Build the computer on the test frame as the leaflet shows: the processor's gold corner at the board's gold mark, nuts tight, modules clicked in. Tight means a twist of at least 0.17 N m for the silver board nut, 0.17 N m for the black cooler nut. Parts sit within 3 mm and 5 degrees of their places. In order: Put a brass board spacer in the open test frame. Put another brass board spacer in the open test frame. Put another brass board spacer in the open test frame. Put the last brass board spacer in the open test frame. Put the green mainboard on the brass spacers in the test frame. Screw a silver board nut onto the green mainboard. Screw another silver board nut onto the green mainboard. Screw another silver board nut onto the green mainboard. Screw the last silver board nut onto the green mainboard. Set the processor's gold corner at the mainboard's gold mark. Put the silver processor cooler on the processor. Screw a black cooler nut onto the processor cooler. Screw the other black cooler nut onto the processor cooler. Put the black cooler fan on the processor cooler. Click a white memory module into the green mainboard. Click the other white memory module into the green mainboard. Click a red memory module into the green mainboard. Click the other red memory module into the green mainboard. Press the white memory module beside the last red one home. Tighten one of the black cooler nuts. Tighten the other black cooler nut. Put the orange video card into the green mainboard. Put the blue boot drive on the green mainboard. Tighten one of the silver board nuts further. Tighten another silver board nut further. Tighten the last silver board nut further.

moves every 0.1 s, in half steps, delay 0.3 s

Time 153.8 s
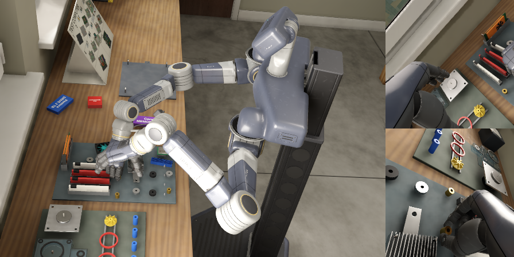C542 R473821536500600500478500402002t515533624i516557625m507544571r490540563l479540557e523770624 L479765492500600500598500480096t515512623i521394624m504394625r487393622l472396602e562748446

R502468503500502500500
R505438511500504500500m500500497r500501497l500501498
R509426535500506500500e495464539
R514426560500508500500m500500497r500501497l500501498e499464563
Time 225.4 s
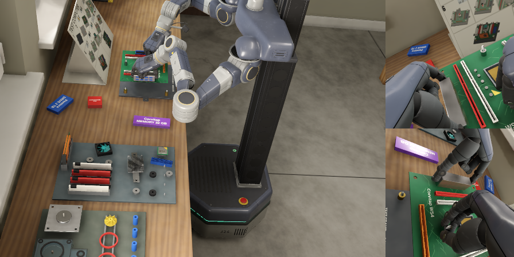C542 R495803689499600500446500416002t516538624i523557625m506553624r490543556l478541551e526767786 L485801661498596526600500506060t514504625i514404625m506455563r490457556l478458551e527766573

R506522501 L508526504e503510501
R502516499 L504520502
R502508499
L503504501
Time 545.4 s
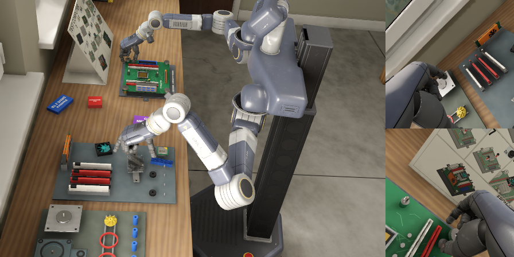C542 R466816712499600500401500486014t516526624i515567626m506543574r490541566l478539559e569765726 L488764509499600500600501493072t515513623i515394623m506457574r490460566l479461559e564764476

R465500451
R500496418
R539496436e529490512
R558496475t514508500e549494515
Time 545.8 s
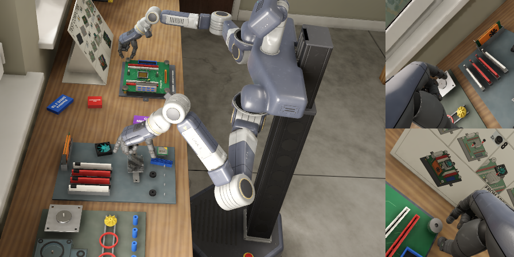C542 R458817720500600500401500487014t515526625i515567626m506543574r490541566l478539559e562764724 L487764510499600499600500493072t515513623i515394623m506457574r490460566l479461559e564764476

R540498545t507506499e537506509
R502500583t502502500e502510499
R466504564t499500500e462504490
R448502516t498499500i500493499e443498483
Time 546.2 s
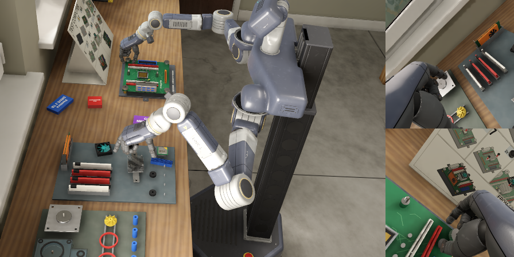C542 R466816712500600501401500486014t515526624i515567626m506543574r490541566l478539559e569764726 L488764509499600500600501493072t515513623i515394623m506457574r490460566l479461559e564764476

R465498451i500499500e459490489
R500496418
R539496436
R559496473t516505501
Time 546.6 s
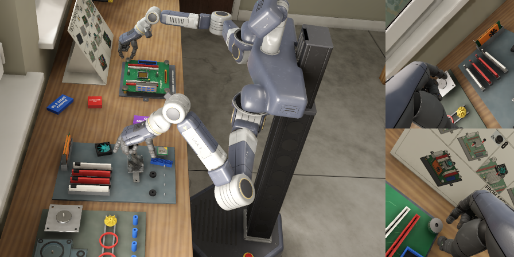C542 R458817720500600500401500487014t515527624i515567626m506543574r490541566l478539559e561763724 L487764510499600499600500493072t515513623i515394623m506457574r490460566l479461559e564764476

R539498541t510506500
R504500582t502502500e500504500
R465502567t499500500
R448502530i498495499
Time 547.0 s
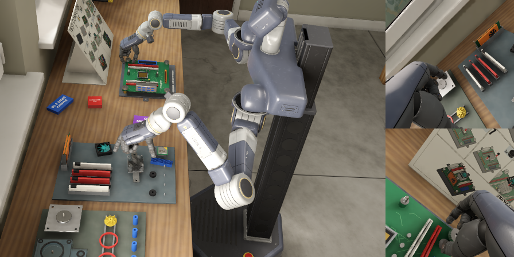C542 R466816712500600500401500486015t515526624i515568626m506543574r490541566l478539559e569764726 L488764509499600500600501493072t515513623i515394623m506457574r490460566l479461559e564764476

R463502452
R500496418e493488500
R539494436e529488512
R559496473t515507501e552494516
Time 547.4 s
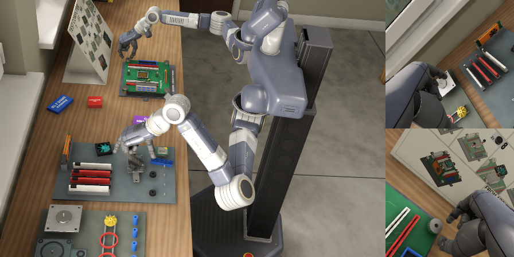C542 R458817720500600500401500487014t515526624i515568626m506543574r490541566l478539559e561764724 L487764510500600499600500493072t515513623i515394623m506457574r490460566l479461559e564764476

R539498544t508506500
R504500582t502502500
R466502564t499500500
R448502520t498499500
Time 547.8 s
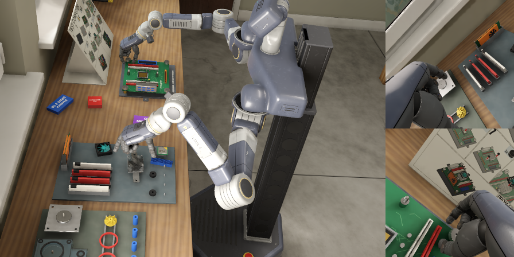C542 R466816712500600500401500486014t515526624i515567626m506543574r490541566l478539559e569763726 L488764509499600500600501493072t515513623i515394623m506457574r490460566l479461559e564764476

R465500451e462488490
R497498420e493484500
R522496457
R528496503t516506501
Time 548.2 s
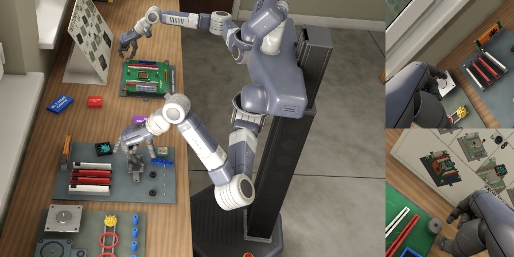C542 R458817720500600500401500487014t515527624i515568626m506543574r490541566l478539559e561763724 L487764510499600499600500493072t515513623i515394623m506457574r490460566l479461559e564764476

R518498517t514509500
hold
Rt500501500
hold
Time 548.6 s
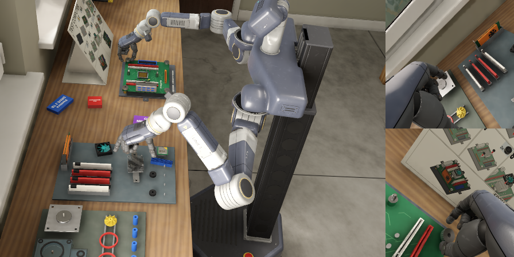C542 R462817715500600500401500487015t515525625i515567626m506543574r490541566l478539559e565763725 L488764509499600499600501493072t515513623i515394623m506457574r490460566l479461559e564764476

Rt497501500
hold
Rt498501499
Rt498501499
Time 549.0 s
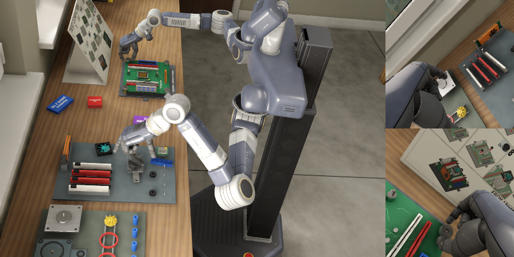C542 R462817715500600500401500487014t516526625i515567626m506543574r490541566l478539559e565763725 L487764509499600499600501493072t515513623i515394623m506457574r490460566l479461559e564764476

R501498502500496500500t498499499i500502500
R501496502500486500500
R502496499500474500500t500498500
R502498499500468500500
R502500499500468500500
R502500499500468500500e480504492
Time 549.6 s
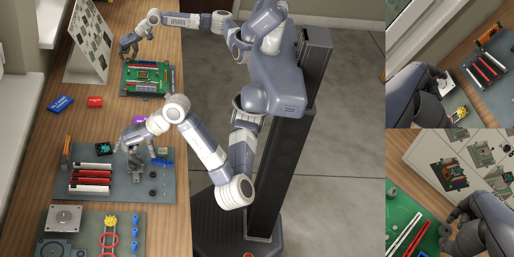C542 R462816716500600500402500479015t514526624i515569626m506543575r490541566l478539559e564765724 L487764509499600499600501493072t515513623i515394623m506457574r490460566l479461559e564764476

R502500499500472500500
R502498499500484500500
R502498499
hold
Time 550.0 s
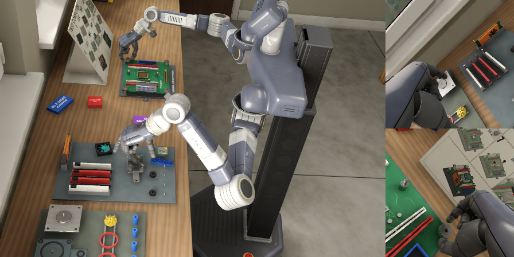C542 R462817716500600500410500456016t514525624i515569626m506543575r490541566l478539559e561766723 L487764509499600499600501493072t515513623i515394623m506457574r490460566l479461559e564764476

hold
hold
hold
hold
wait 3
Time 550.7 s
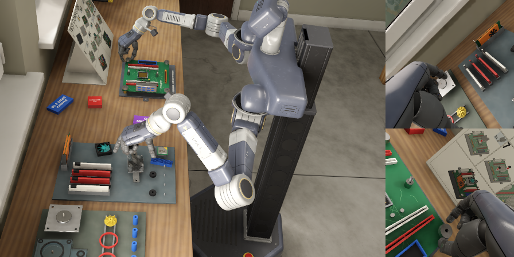C542 R462817716500600500412500452016t514525624i515569626m506543575r490541566l478539559e560766723 L487764509499600499600501493072t515513623i515394623m506457574r490460566l479461559e564764476

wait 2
Ri500498500
Rt501504501i500494500
hold
R503500501t500504500i500494500
Rt500500499i500493500
Rt500502499i500497499
Rt502517495i503484494m500500498r500500499l500500499
Rt503531489i505473487m500500497r500500497l501500497
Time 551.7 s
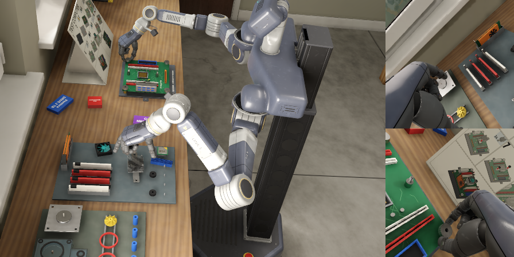C542 R462817716500600500412500452011t515527625i515563626m506543574r490541566l478539559e560766723 L488764509499600499600501493072t515513623i515394623m506457574r490460566l479461559e564764476

hold
Rt502530489i504472488m500500497r500500497
Rt503533487i505469485m500500497r500500497l501500498
Rt503536484i505466482m500500497l500500498
Rt503537483i506464480m500500497r500500497l500500498
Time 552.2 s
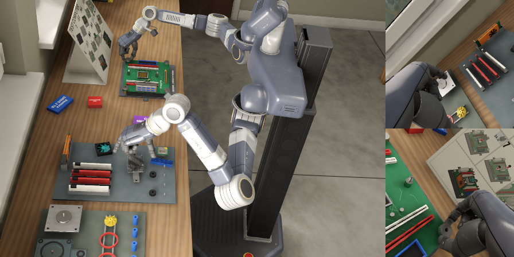C542 R462817716500600500412500452008t516529624i517561625m506543572r490541563l479539557e560766723 L487764509499600499600501493072t515513623i515394623m506457574r490460566l479461559e564764476

Rm500500497r500500497l500500498
Rm500500497l500501498
R502498499500504500500m500500497r500501497l500501498
R501498497500510500500
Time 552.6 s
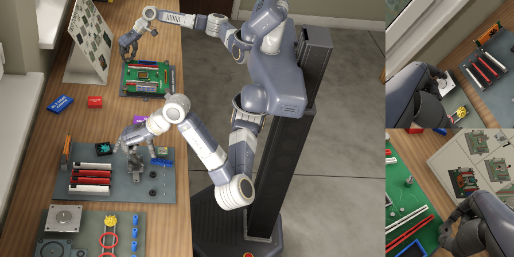C542 R462817716500600500412500452007t516530624i515561625m506544568r490540560l479539554e560766723 L487764509499600499600501493072t515513623i515394623m506457574r490460566l479461559e564764476

R502498499501514502500m500501497l500501499
R502498499501516502500
R502498499500516500500r499501499l500501499
R502498499498514501500
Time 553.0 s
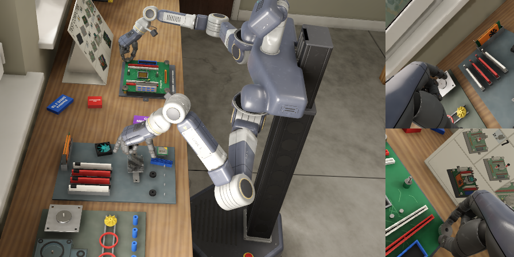C542 R462817716500600500410500457007t515530624i515561625m506544565r490541557l479540552e562766723 L487764509499600499600501493072t515513623i515394623m506457574r490460566l479461559e564764476

R500498500498510501500
R500498500500506500500
hold
Rt507537483r500501500
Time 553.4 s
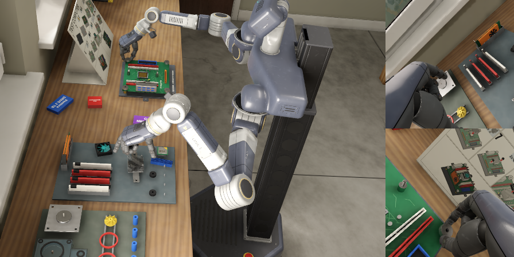C542 R462817716500600500405500468008t513530624i516561625m506545563r490542556l478541551e564766724 L487764509499600499600501493072t515513623i515394623m506457574r490460566l479461559e564764476

hold
hold
hold
Rt508537482i507465481
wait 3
R502498499500506500500
R502498499500512500500e502488503
R500498500500516500500
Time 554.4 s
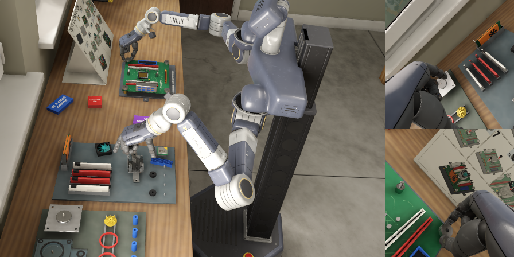C542 R462817716500600500405500469008t513530624i516561625m506545563r490543556l478542551e564766724 L487764509499600499600501493072t515513623i515394623m506457574r490460566l479461559e564764476

R500498500501516502500t510537482
R500498500501516502500
R501498502500514500500
R501498502500510500500
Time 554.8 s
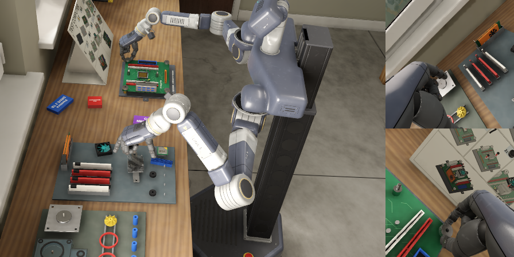C542 R462817716500600500402500478008t512530624i516560625m506545563r490543556l478542551e565764725 L488764509499600499600501493072t515513623i515394623m506457574r490460566l479461559e564764476

hold
hold
Rt512538482i506466481
hold
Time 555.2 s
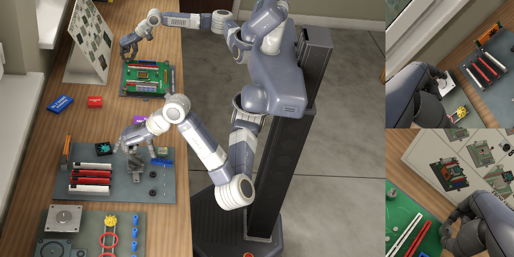C542 R462817716500600500401500487007t511530624i517560625m506545563r490543556l478542551e565763725 L487764509499600499600501493072t515513623i515394623m506457574r490460566l479461559e564764476

hold
Rt513538482
hold
R502498499
R502498499
hold
Rt514538482i506467482
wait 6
Rt514538481
hold
hold
hold
Rt510528489i504476489
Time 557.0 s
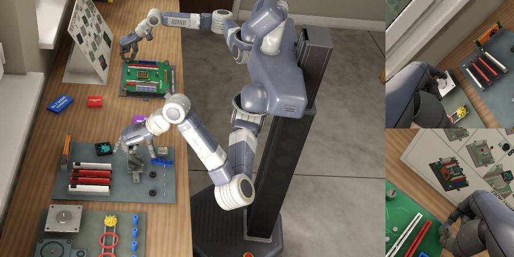C542 R462817716500600500401500486008t514530624i516560625m506545563r490543556l478542551e566763725 L487764509499600499600501493072t515513623i515394623m506457574r490460566l479461559e564764476

Rt503509498i501492498
Rt499499500i500501500
Rt499498500i500502500
Rt500497500i500503500
Rt501496500i500504500m500500501
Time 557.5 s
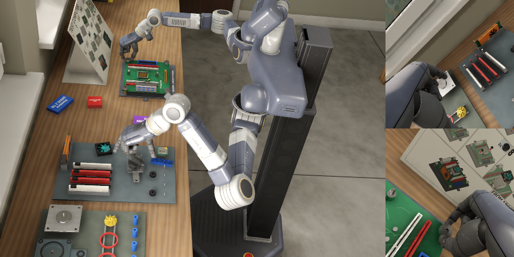C542 R462817716500600500401500486009t515529624i516561625m506545563r490543556l478542551e566763725 L487764509499600499600501493072t515513623i515394623m506457574r490460566l479461559e564764476

Rt501495500i500506500m500498504r500498504l501498503
Rt501498500i499505500m500498507r500499504l501498505
Rm500499507r500498507l500499504
Rm500500506l500499502
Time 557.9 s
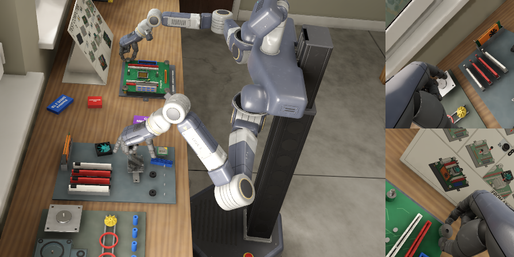C542 R462817716500600500401500487015t514525624i516565625m506544563r490543556l478541551e566763725 L487764509499600499600501493072t515513623i515394623m506457574r490460566l479461559e564764476

Rt500501500m500500502r500499505l500500502
Rm500500502r500500502
Rm500501502r500500502
Rl501500502
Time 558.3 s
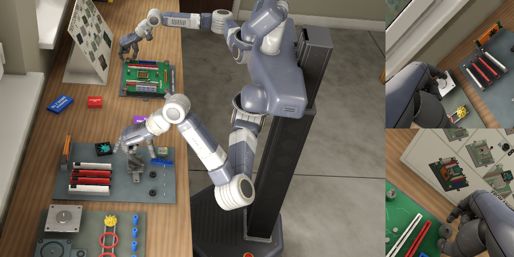C542 R462817716500600500401500487017t515523624i515569625m506543571r490540563l478539556e566763725 L487764509499600499600501493072t515513623i515394623m506457574r490460566l479461559e564764476

Rr500500501
Rm500500501
Rl500500501
R503498501500496500500
R503498501500484500500
R502496499500474500500
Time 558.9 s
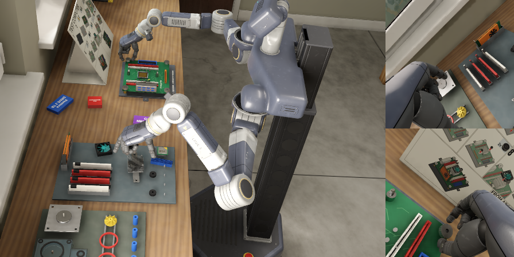C542 R462817716500600500401500487017t515524624i515569625m507543574r490540566l479539559e566763725 L487764509499600499600501493072t515513623i515394623m506457574r490460566l479461559e564764476

R499498498500470500500
R502500499500468500500e483510492
R503500501500468500500
R502500499500472500500
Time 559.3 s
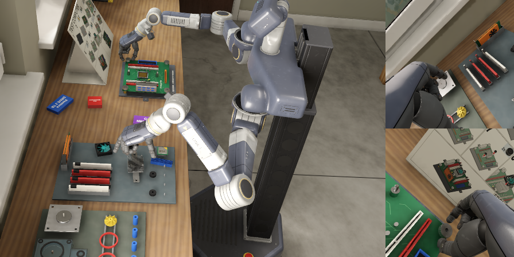C542 R462816716500600500404500473017t515524624i515569625m507543574r490540566l478539559e564765724 L487764509499600499600501493072t515513623i515394623m506457574r490460566l479461559e564764476

R502500499498484501500
hold
R503498501500500500500
hold
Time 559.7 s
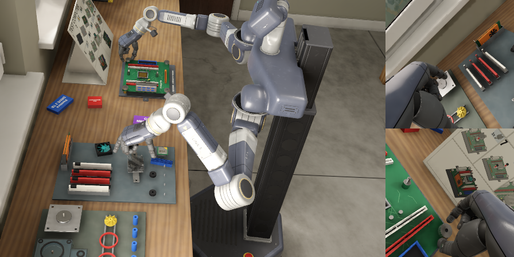C542 R462817716500600500412500453017t515524624i515569625m507543574r490540566l478539559e561767723 L487764509499600499600501493072t515513623i515394623m506457574r490460566l479461559e564764476

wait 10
Rt500505500i500495500
hold
R501500497t500505500i500495500
Rt500499500i500495500
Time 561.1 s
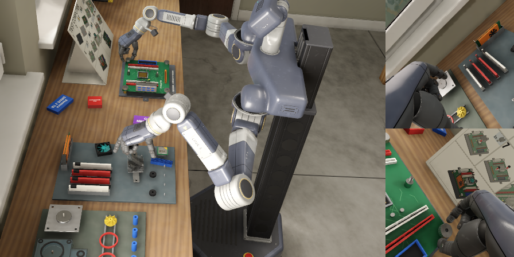C542 R462817716500600500412500452017t515524624i515569625m507543574r490540566l478539559e561767723 L487764509499600499600501493072t515513623i515394623m506457574r490460566l479461559e564764476

Rt500499500i500495500
R500498500i500494500
Rt501511497i501491497
Rt503528491i504478490m500500498r500500497l501500498
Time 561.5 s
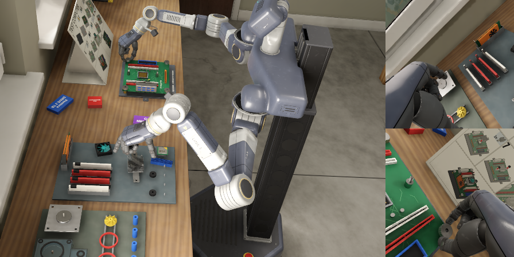C542 R462817716500600500412500452012t515526625i515563626m507543574r490540566l478539559e560767723 L488764509499600499600501493072t515513623i515394623m506457574r490460566l479461559e564764476

Rt505541482i507466481m500500497
Rt505542480i508464479r500500497l501500497
Rm500500497r500500497
Rt503540481i508464479m500500497r500500497l500500498
